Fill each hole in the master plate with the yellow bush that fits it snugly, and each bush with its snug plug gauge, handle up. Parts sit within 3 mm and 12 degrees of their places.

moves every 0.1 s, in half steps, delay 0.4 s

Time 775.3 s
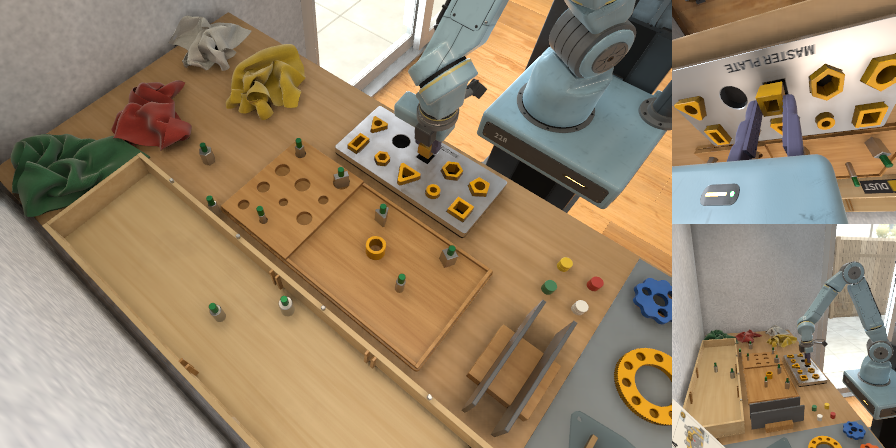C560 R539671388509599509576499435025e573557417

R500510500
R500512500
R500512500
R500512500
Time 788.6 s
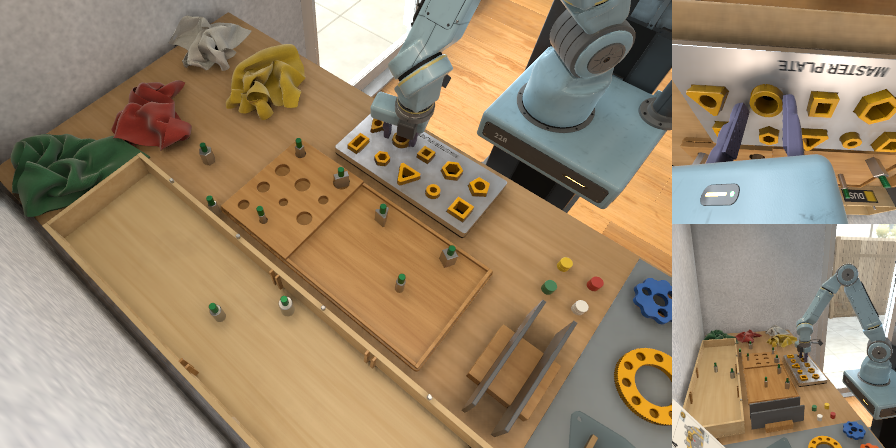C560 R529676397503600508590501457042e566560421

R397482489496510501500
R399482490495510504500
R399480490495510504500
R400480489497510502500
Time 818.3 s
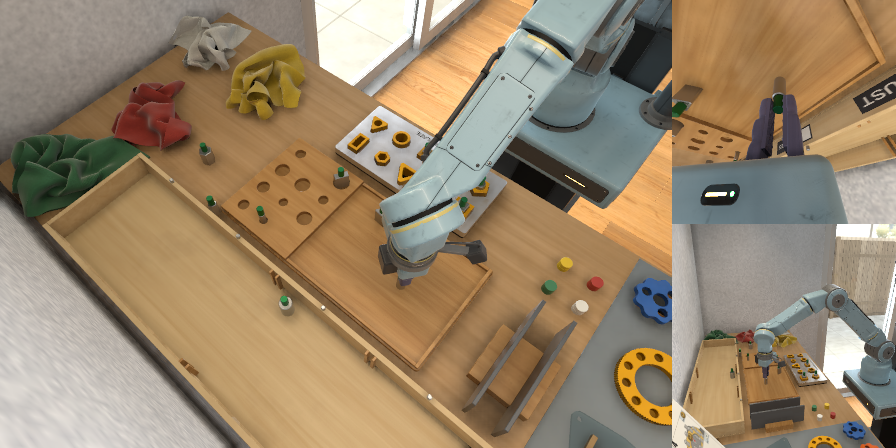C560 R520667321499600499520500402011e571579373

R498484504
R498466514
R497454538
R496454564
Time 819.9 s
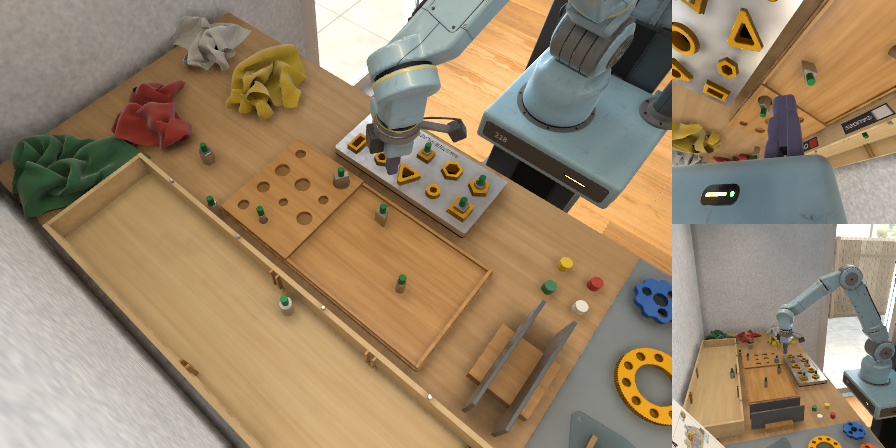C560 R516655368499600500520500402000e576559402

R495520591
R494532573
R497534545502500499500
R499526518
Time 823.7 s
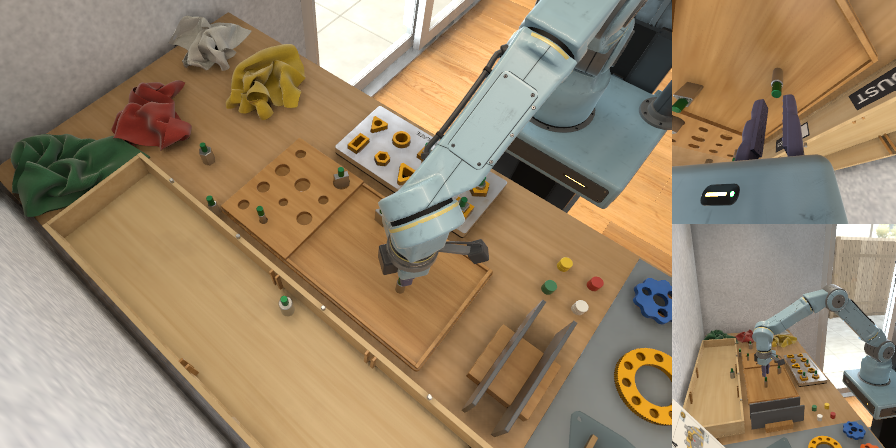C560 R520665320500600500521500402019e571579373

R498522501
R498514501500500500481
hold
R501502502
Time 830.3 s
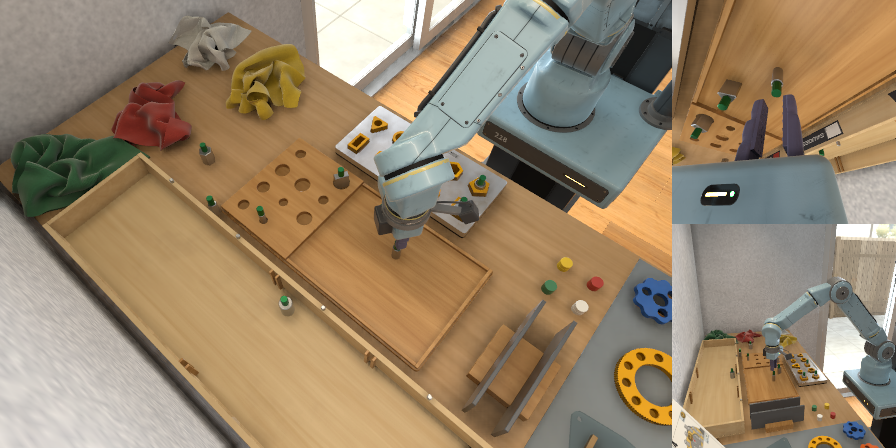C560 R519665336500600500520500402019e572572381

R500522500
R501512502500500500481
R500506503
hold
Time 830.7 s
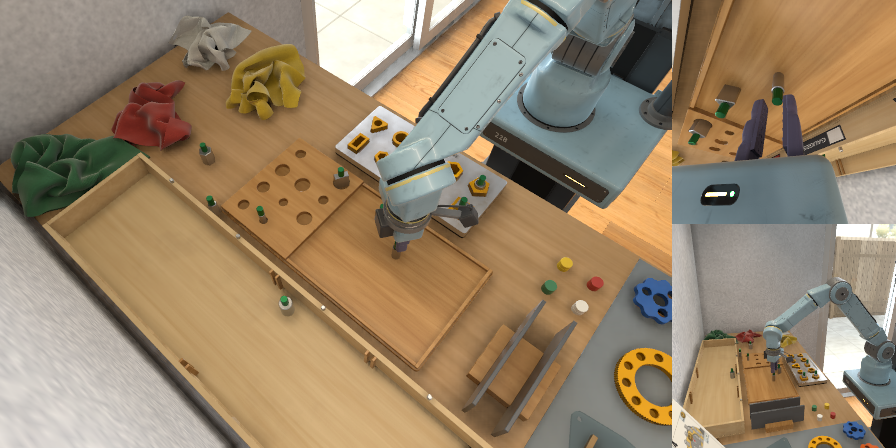C560 R519669336499600500521500402019e572573380

hold
hold
R500496500
R500490500
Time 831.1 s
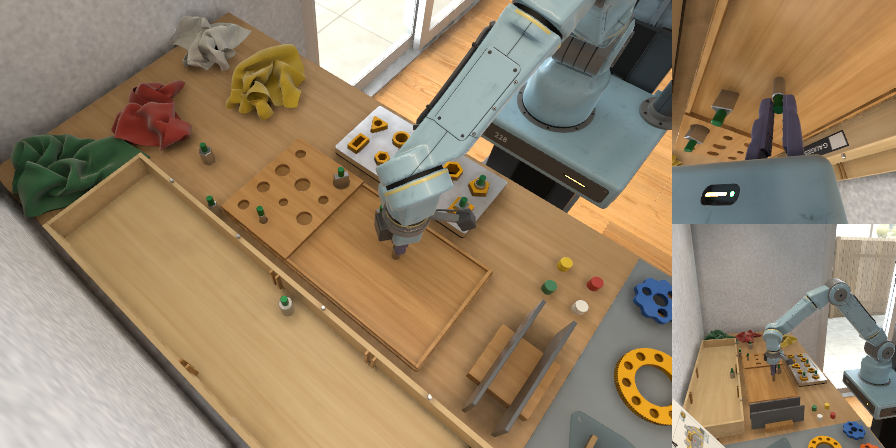C560 R519671336499600499521500402011e571574379

R500482500
R500478500
R500482500
hold
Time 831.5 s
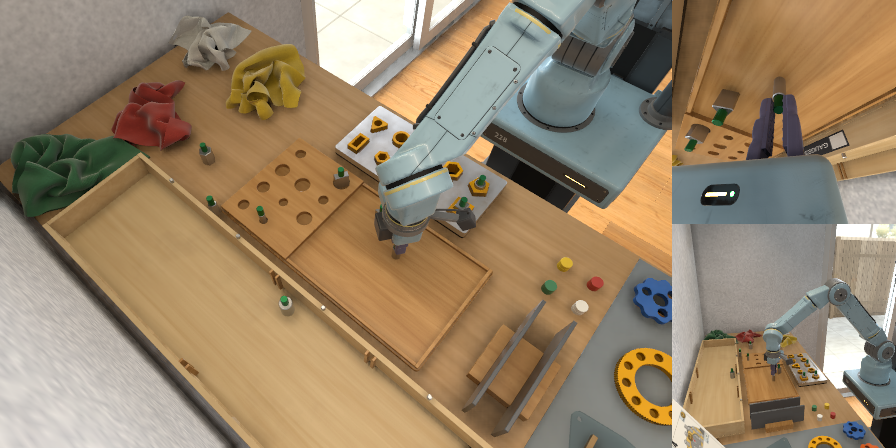C560 R519671336499600500520500402010e571574379

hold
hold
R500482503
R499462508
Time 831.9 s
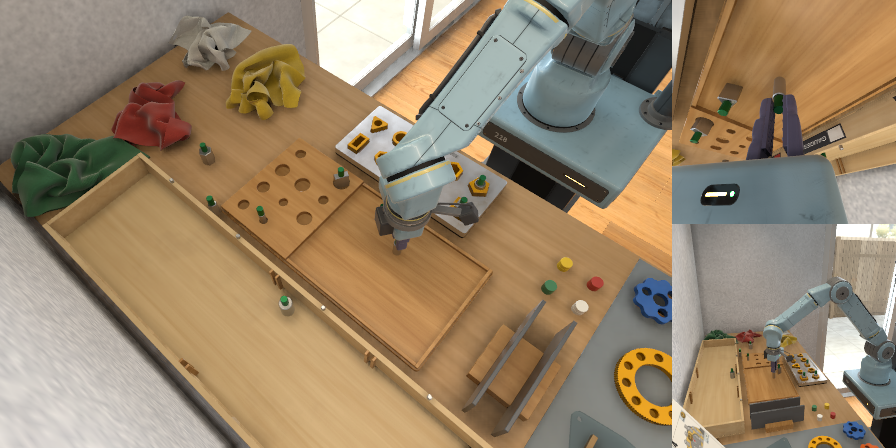C560 R519667336499600500521500402010e572572380

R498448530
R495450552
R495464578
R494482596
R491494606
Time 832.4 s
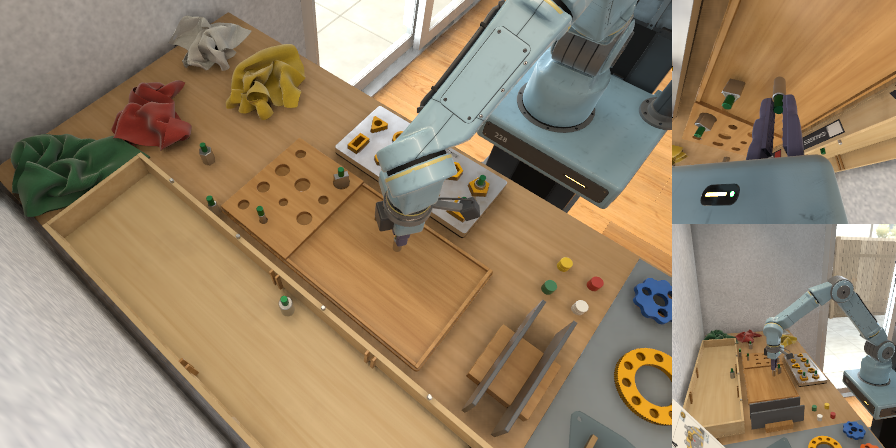C560 R519663337499600500520500402010e573570382

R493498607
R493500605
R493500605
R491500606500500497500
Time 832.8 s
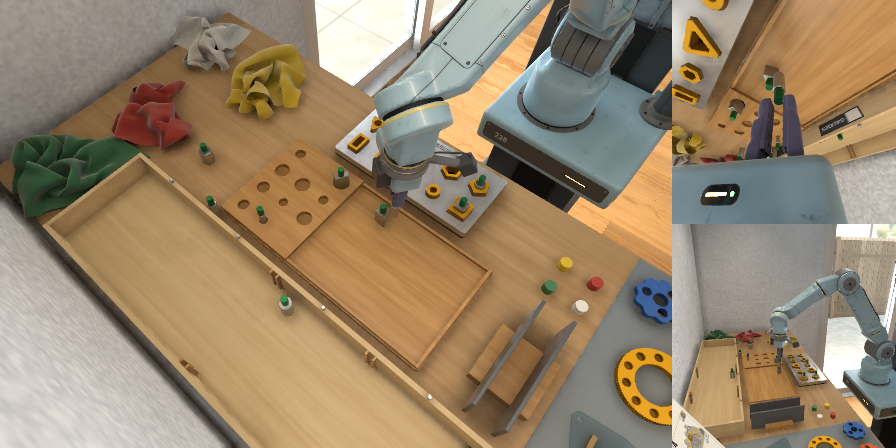C560 R518655353498600499521500402012e576563393

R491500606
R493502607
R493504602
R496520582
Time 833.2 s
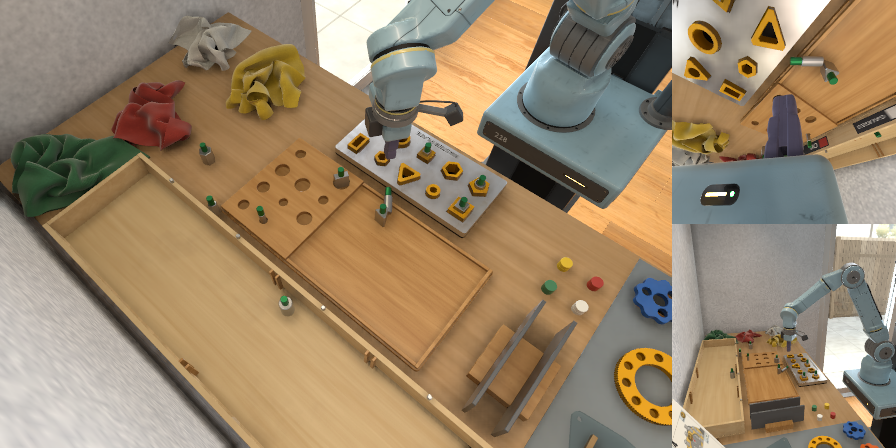C560 R516655377498600499521500402000e577558405

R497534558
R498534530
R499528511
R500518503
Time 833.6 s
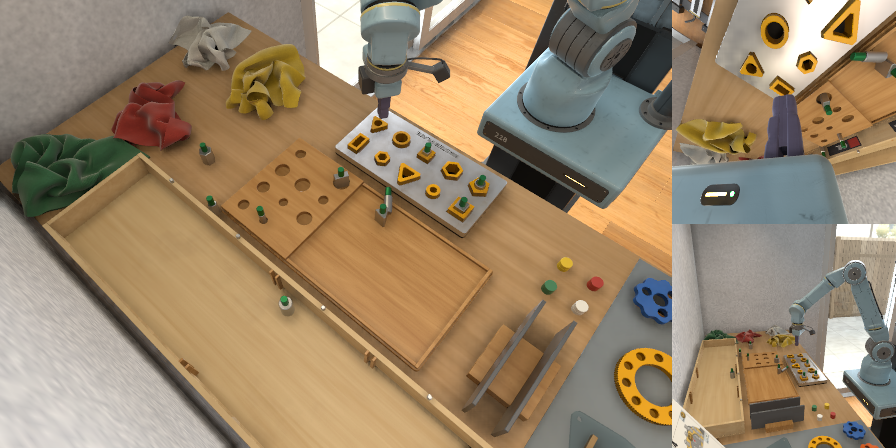C560 R514656400500600499520499402000e577555414

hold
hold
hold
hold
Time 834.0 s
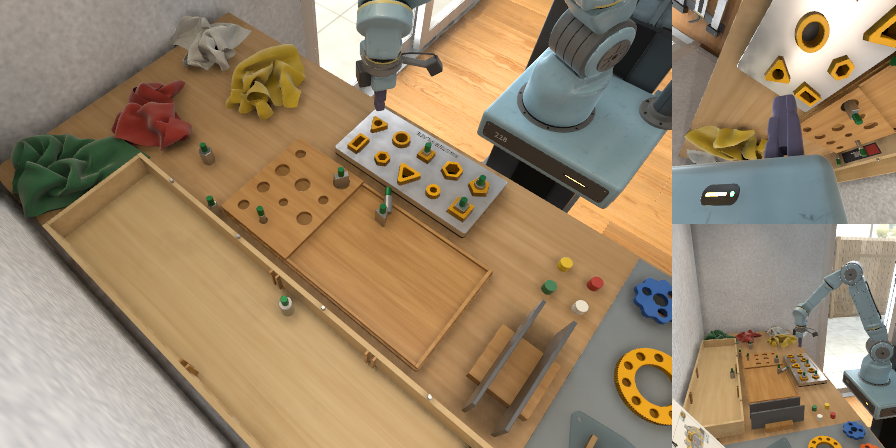C560 R514663408500600500521500402000e573556416

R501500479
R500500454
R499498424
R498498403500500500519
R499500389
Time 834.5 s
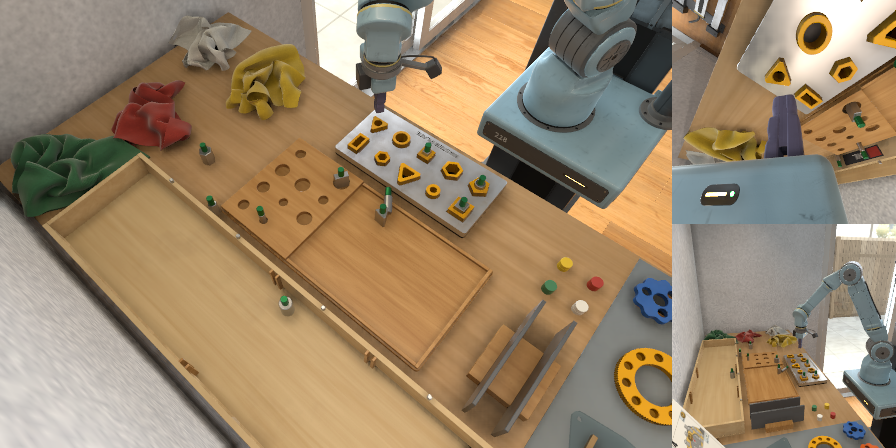C560 R514664408500600500520500402000e573557416

R499498389
R499498392
R499500392
R499502394
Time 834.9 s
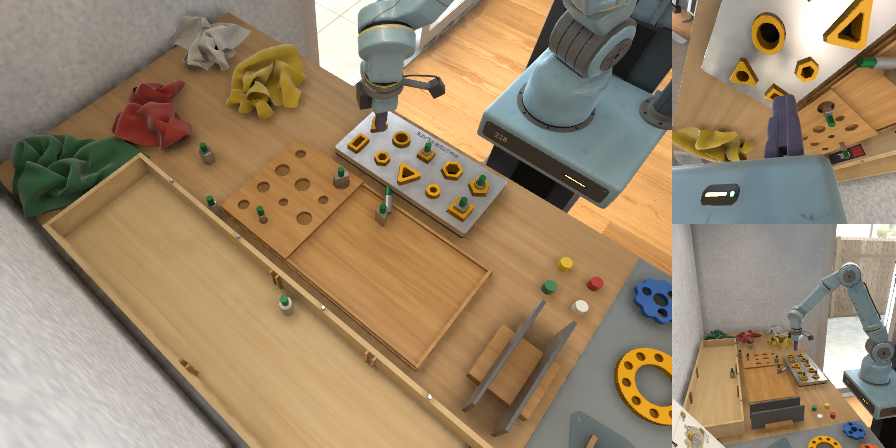C560 R514663393500600500520500402001e573558409

R499504404
R501508436
R500512467
R499508488
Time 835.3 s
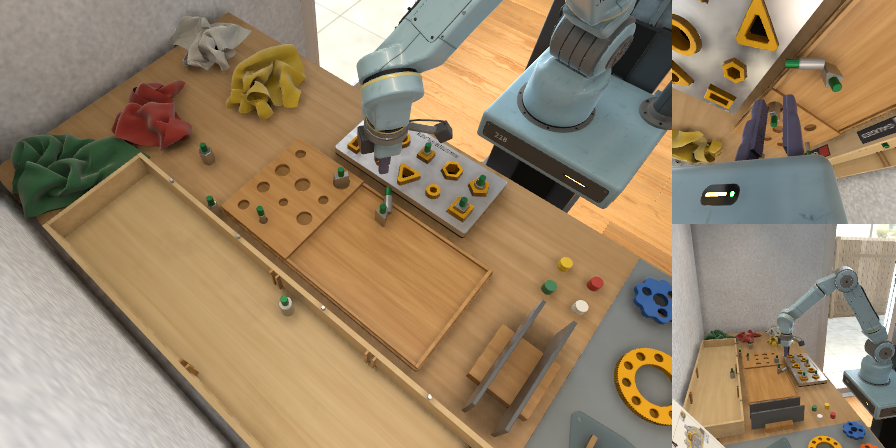C560 R514663369500600500520500402019e572563398

hold
hold
hold
R500502500
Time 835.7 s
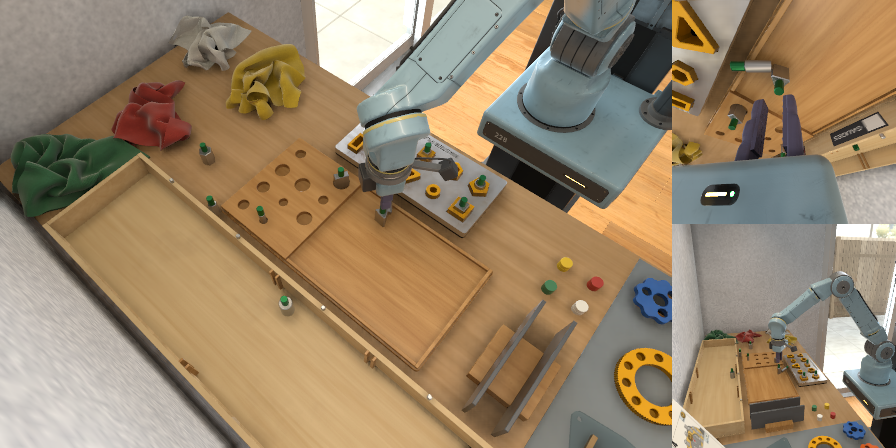C560 R514664354500600500520500402019e571568389

hold
hold
hold
R501506502
R502514503501500502500
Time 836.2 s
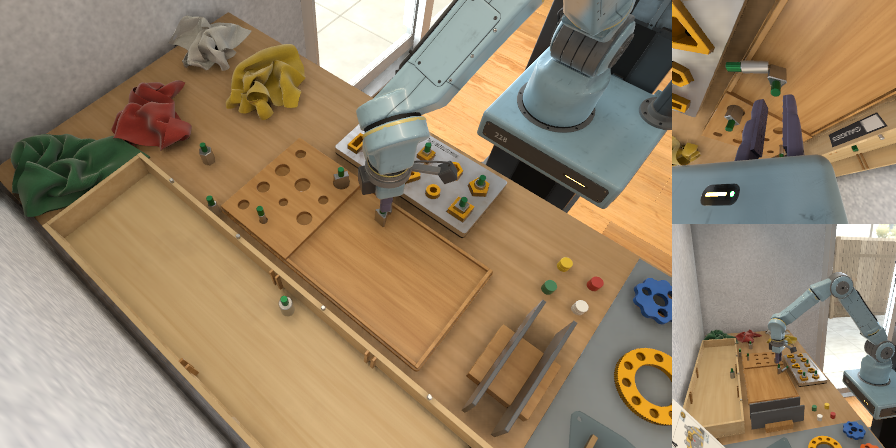C560 R513665353500600499520499402019e570568389

R502524503
R501528502
R500524500
R500514500500500500481
hold
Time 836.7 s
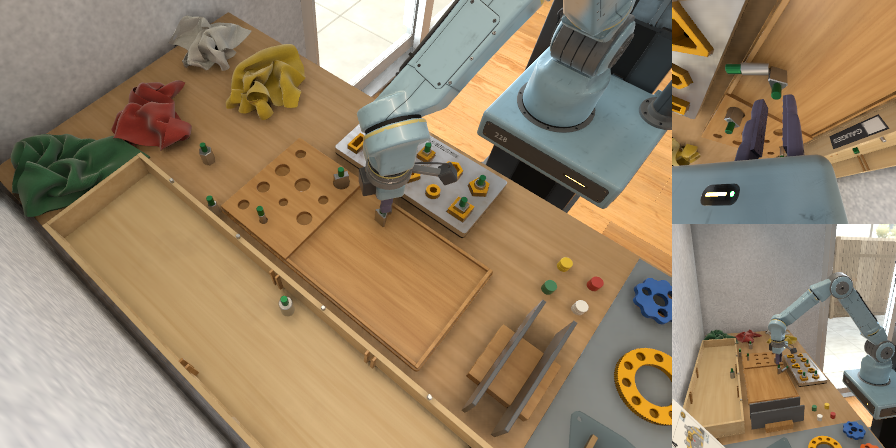C560 R514667354499600500521500402019e570568389

R500502503
hold
hold
R500494500
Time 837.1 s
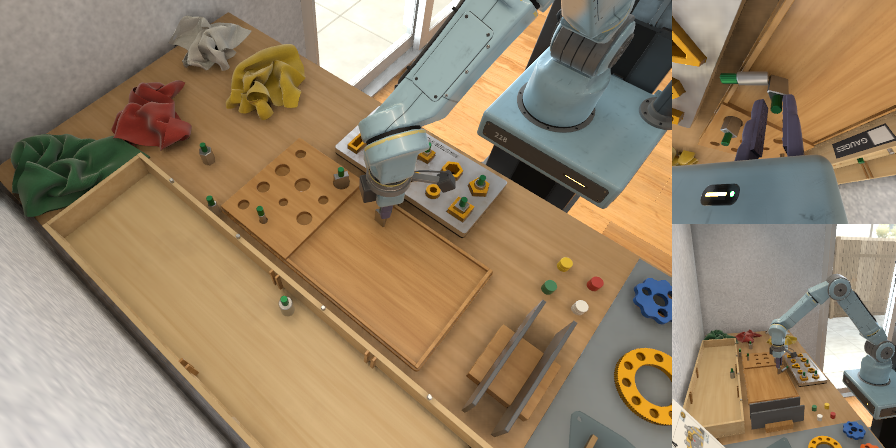C560 R514671354499600500521500402019e569570387

R500488497
R499480496
R499478496
R500484497
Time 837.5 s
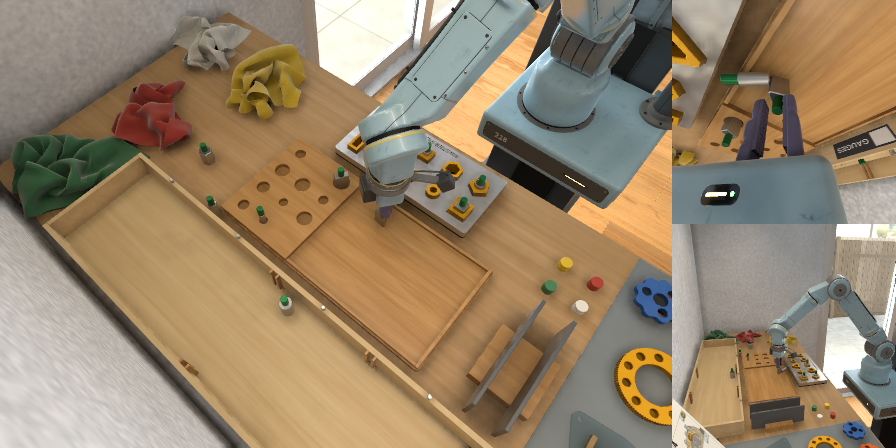C560 R514672354499600500521500402015e569570387

hold
hold
hold
hold
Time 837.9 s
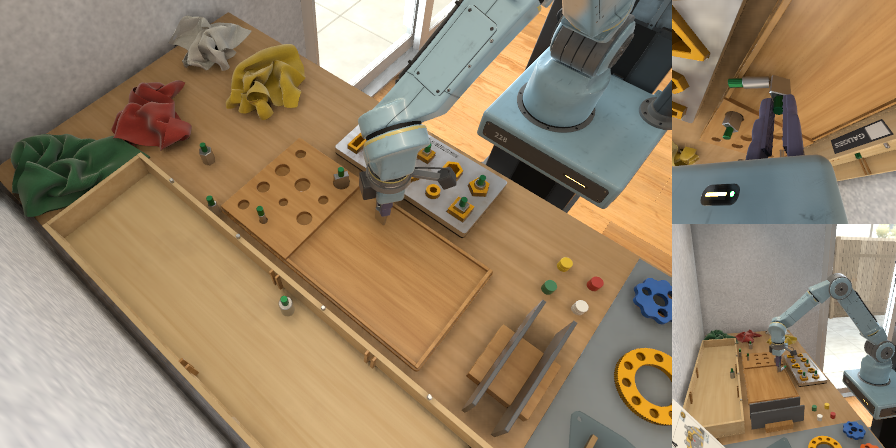C560 R514668353499600500521500402011e570569388

hold
hold
hold
hold
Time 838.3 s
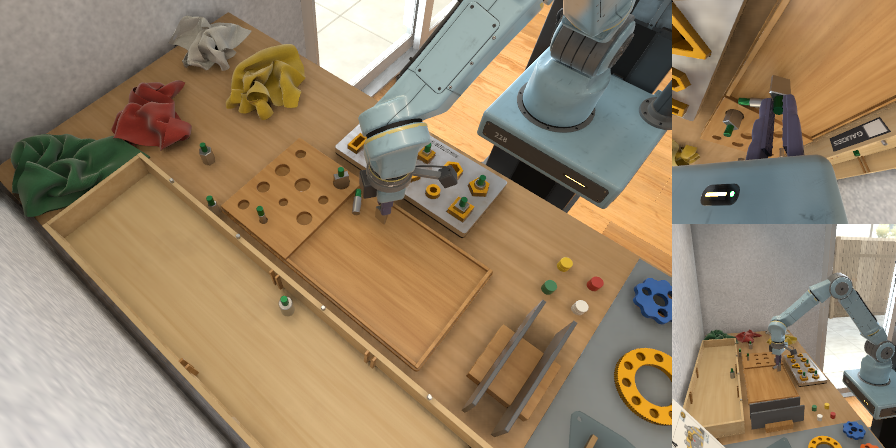C560 R514667353499600500521500402011e570569388

hold
R503490508500510500500
R509480518500522500500
R516480530500536500500
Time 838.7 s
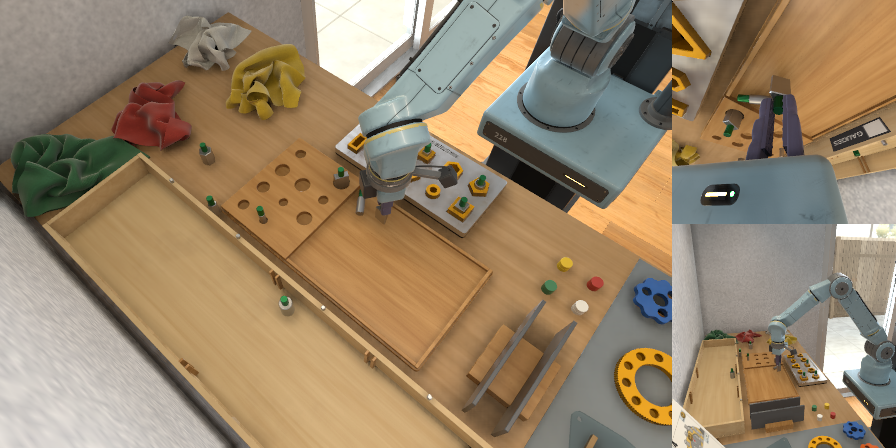C560 R514667353499600500521500402011e570569388

R519486541500548500500
R520490545502552499500
R523490546500554497500
R523492546500554497500
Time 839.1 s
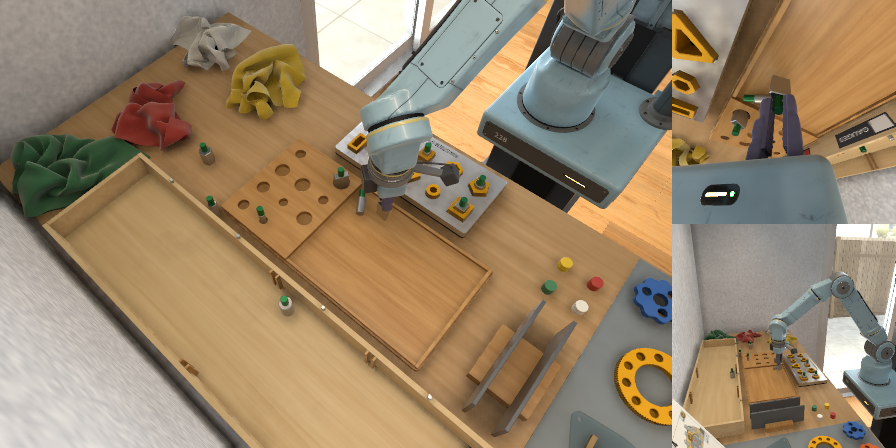C560 R515665355499600500513500401011e572567389

R523494546500554500500
R521498547500552500500
R522500544502548499500
R516504533502532499500
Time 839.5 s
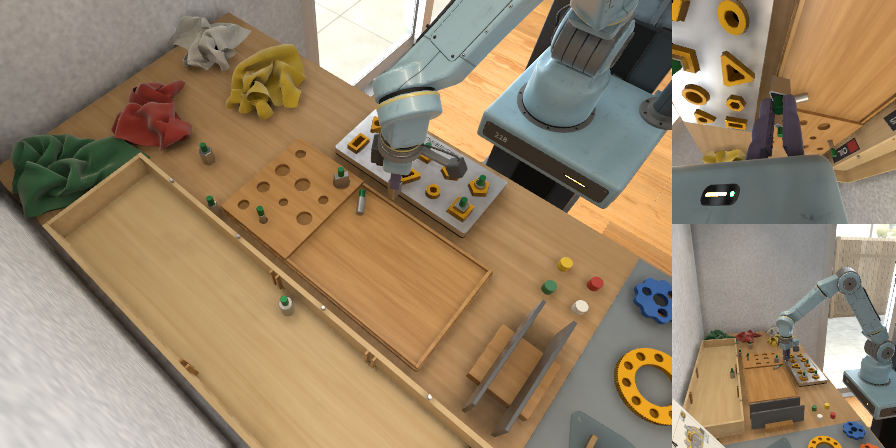C560 R519663365500600500474500403011e578562393

R508508517500512500500
R502508506
hold
R500500500
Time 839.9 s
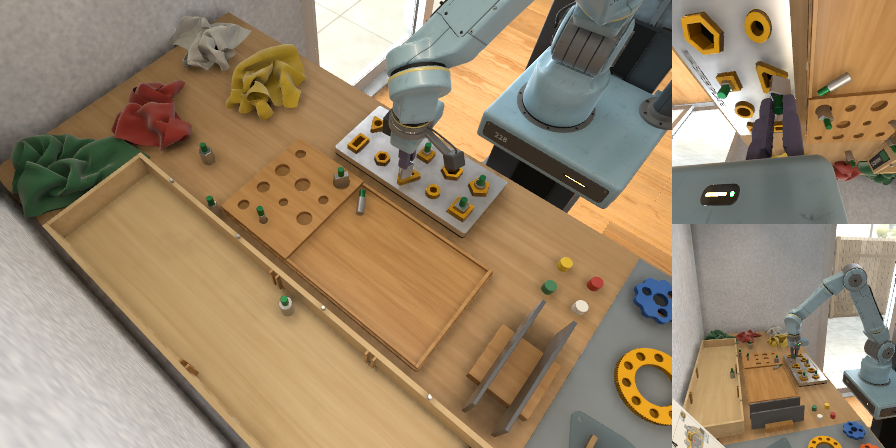C560 R524662375500600500438500421011e582559396

hold
hold
R501504502
R501508502501502502500
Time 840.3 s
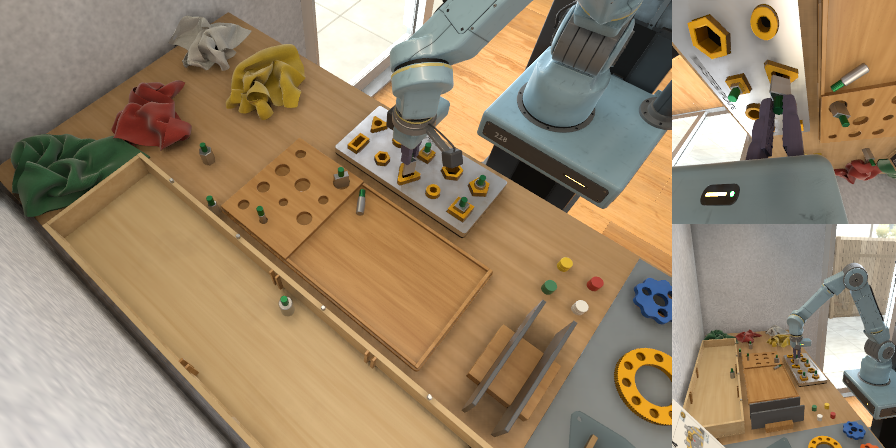C560 R525664377500600500434500425011e583559396

R501508502
R502508499
R500508500
R500510500
R500514500
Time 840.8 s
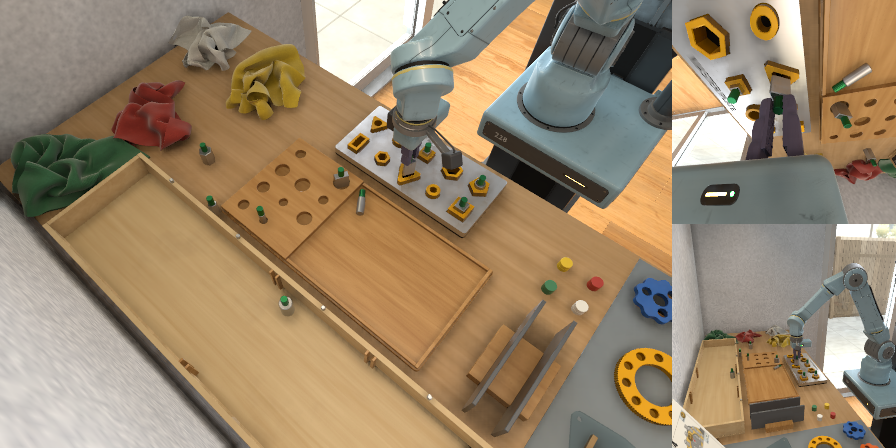C560 R525665377500600500433500425011e583559396

R500520500
R500522500
R501520502
R500514500
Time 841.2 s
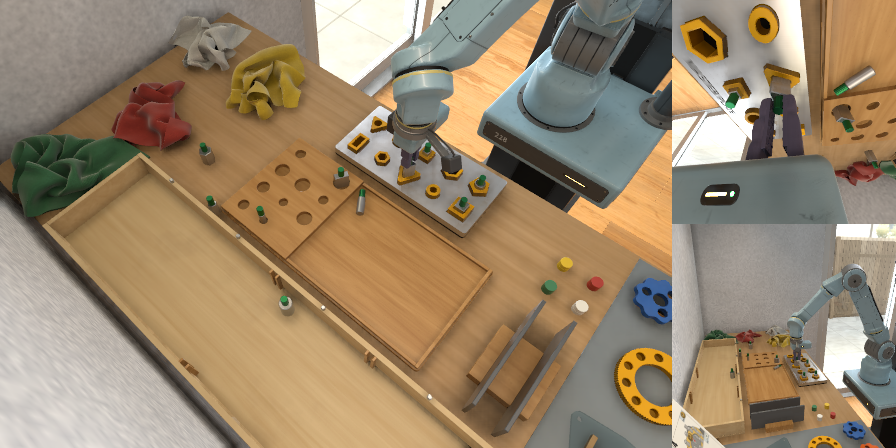C560 R525667377500600500433500425011e582560395

R500508500
hold
hold
R499504498500500500514
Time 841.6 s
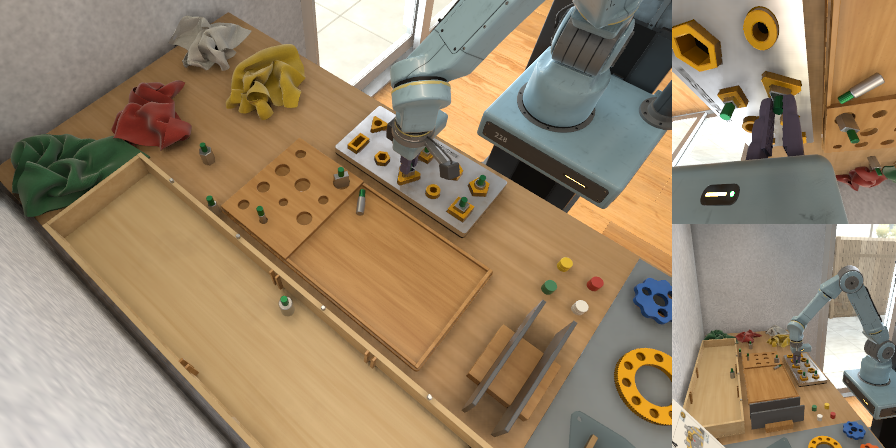C560 R525672377500600500433500425011e579561393

R498504497500500500508
hold
hold
hold
hold
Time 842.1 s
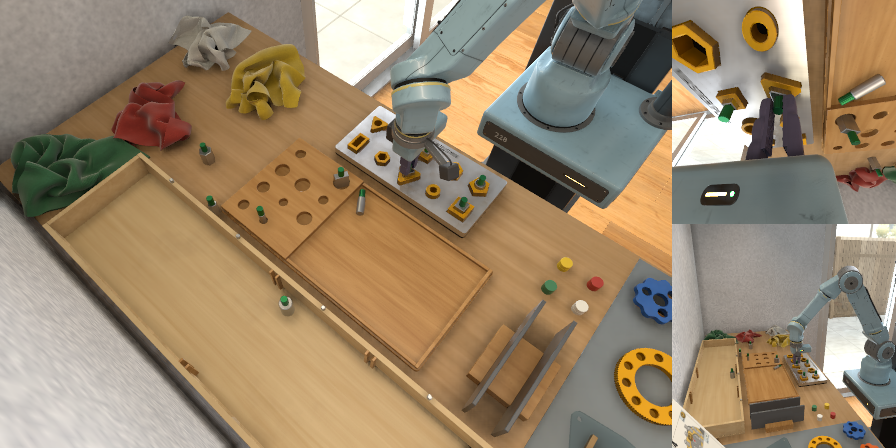C560 R525672377499600500433500425013e579562393

hold
R499482498
R495468497500504500500
R477468487500522500500
R459478476500542500504
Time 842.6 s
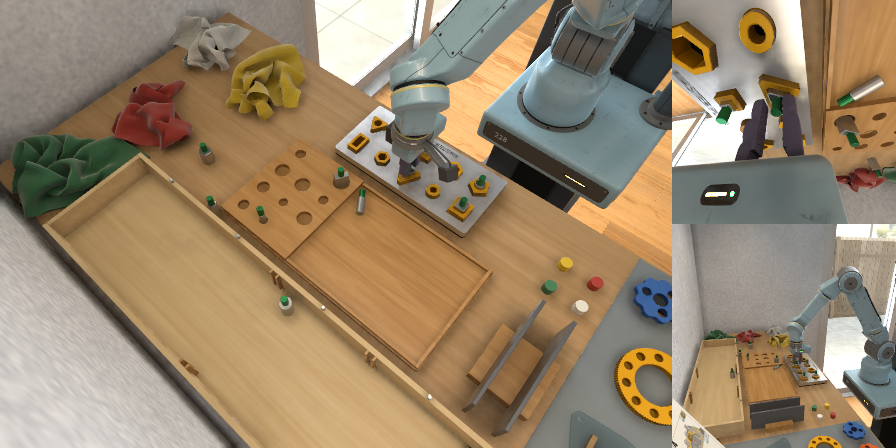C560 R525673377500600500433500425019e579562392

R447488471500554500500
R443496469500560500500
R441502467500564500500
R443508469500562500500
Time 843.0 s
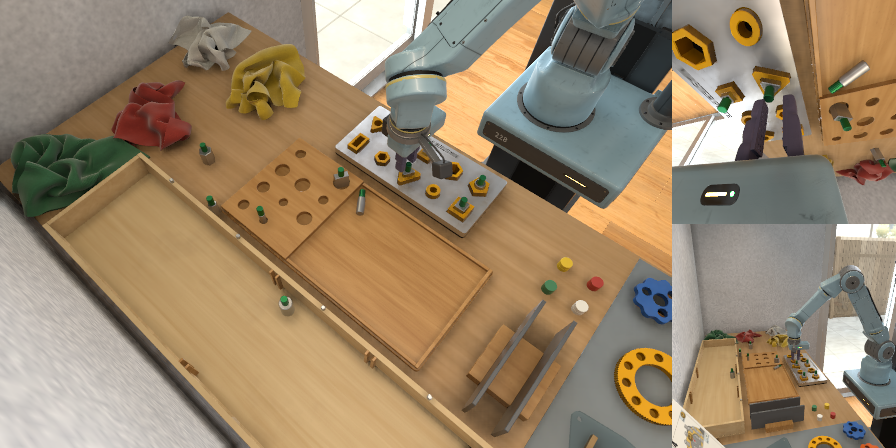C560 R522667375499600500425500434019e580561393

R448522472500562500500
R457534478500560500500
R473536485500540500500
R489530496498518501500
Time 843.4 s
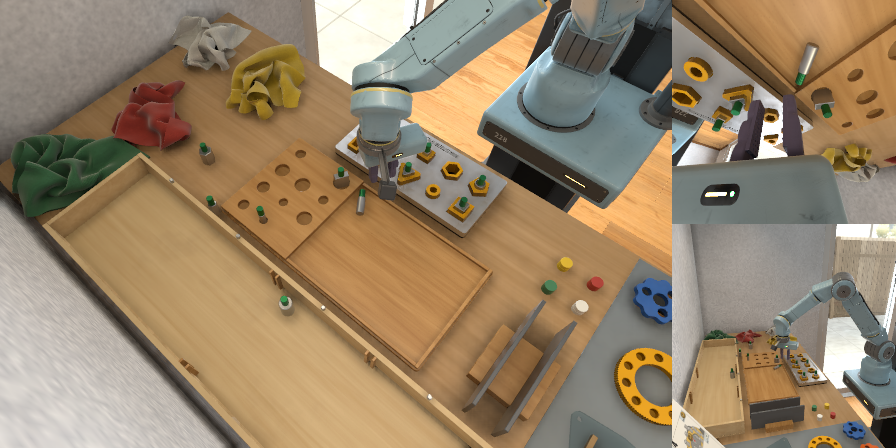C560 R509666368500600500403500474023e576568384

R497518500498508501500
hold
hold
hold
